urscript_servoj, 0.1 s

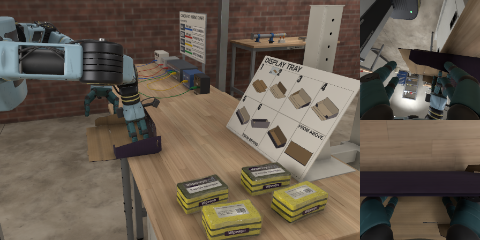R joints 90 24 -108 101 -101 71 -9, 452 -48 18, 13 0 -99, -2 -100 0, 95, tips 18 -56 131, 19 56 131, -19 56 131, -19 -56 131. L joints 85 76 -109 120 -56 50 23, 352 156 59, -11 -70 -70, 99 -2 -14, 92, tips 18 55 131, 19 -53 131, -19 -53 131, -19 53 131. Torso joints 782. Base. Camera 277 -1018 460, 29 89 -36, 95 -32 -1
servoj([1.5651, 0.4247, -1.8813, 1.7597, -1.7701, 1.2385, -0.1645]) # right
rq_move(38) # right
set_thumb([0.018, -0.056, 0.131]) # right
set_index([0.019, 0.056, 0.131]) # right
set_middle([-0.019, 0.056, 0.131]) # right
set_ring([-0.019, -0.056, 0.131]) # right
servoj([1.4801, 1.3343, -1.8959, 2.0946, -0.9736, 0.8750, 0.4084]) # left
rq_move(45) # left
set_thumb([0.018, 0.055, 0.131]) # left
set_index([0.019, -0.053, 0.131]) # left
set_middle([-0.019, -0.053, 0.131]) # left
set_ring([-0.019, 0.053, 0.131]) # left
set_torso([0.782])
set_base([0.000, 0.000, 0.0000])

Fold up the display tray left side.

servoj([1.5541, 0.4220, -1.8922, 1.7552, -1.7940, 1.2203, -0.1546]) # right
rq_move(37) # right
set_middle([-0.019, 0.048, 0.132]) # right
set_ring([-0.019, -0.058, 0.132]) # right
servoj([1.4240, 1.4799, -1.9369, 2.2654, -1.0702, 0.8400, 0.4226]) # left
rq_move(47) # left
